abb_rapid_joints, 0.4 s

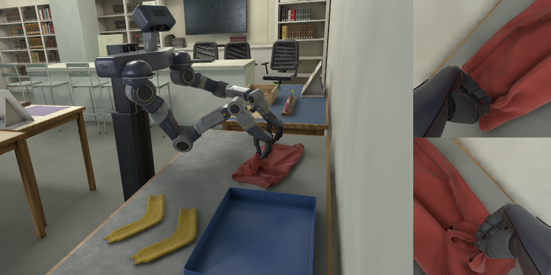R joints -48 39 41 92 -22 -87 -10, 538 -55 75, -7 -2 -100, 98 17 -7, 0, tips 15 44 124, 21 56 125, 4 52 125, -12 49 122, -27 51 110. L joints 59 67 -92 91 52 -58 28, 546 244 38, -6 1 -100, -98 18 6, 0, tips 14 -39 125, 22 -51 126, 2 -50 126, -12 -47 121, -28 -49 109. Torso joints 550. Base. Camera 766 -1325 599, -33 89 -32, 94 33 -5
T_ROB_R: MoveAbsJ [-47.7,38.5,40.9,91.9,-22.2,-87.0,-9.6], vmax, fine, tool0;
T_ROB_R: g_MoveTo 0.0;
T_ROB_R: Set_thumb [15.2,44.3,124.2];
T_ROB_R: Set_index [21.1,55.9,124.8];
T_ROB_R: Set_middle [4.2,52.2,124.9];
T_ROB_R: Set_ring [-12.5,49.2,122.0];
T_ROB_R: Set_little [-27.2,50.7,109.7];
T_ROB_L: MoveAbsJ [58.6,66.9,-92.2,91.2,52.0,-57.9,27.5], vmax, fine, tool0;
T_ROB_L: g_MoveTo 0.0;
T_ROB_L: Set_thumb [13.6,-39.4,124.8];
T_ROB_L: Set_index [21.7,-51.3,126.0];
T_ROB_L: Set_middle [1.6,-49.7,125.6];
T_ROB_L: Set_ring [-12.4,-47.0,121.4];
T_ROB_L: Set_little [-27.6,-49.0,109.0];
Set_torso [550.1];
Set_base [0.0,0.0,0.0];

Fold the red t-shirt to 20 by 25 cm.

T_ROB_R: MoveAbsJ [-41.5,41.1,40.5,83.1,-17.4,-83.7,-18.5], vmax, fine, tool0;
T_ROB_R: Set_thumb [19.1,76.8,106.4];
T_ROB_R: Set_index [20.1,39.2,117.4];
T_ROB_R: Set_middle [4.9,42.7,120.4];
T_ROB_R: Set_ring [-12.5,49.3,122.0];
T_ROB_R: Set_little [-27.1,50.8,109.7];
T_ROB_L: MoveAbsJ [55.5,66.7,-91.6,86.6,53.4,-57.6,26.0], vmax, fine, tool0;
T_ROB_L: Set_thumb [19.3,-75.4,105.6];
T_ROB_L: Set_index [18.6,-29.0,114.9];
T_ROB_L: Set_middle [4.7,-39.1,119.8];
T_ROB_L: Set_ring [-12.4,-47.3,121.1];
T_ROB_L: Set_little [-27.0,-48.7,108.9];
Set_base [0.1,-0.1,0.0];
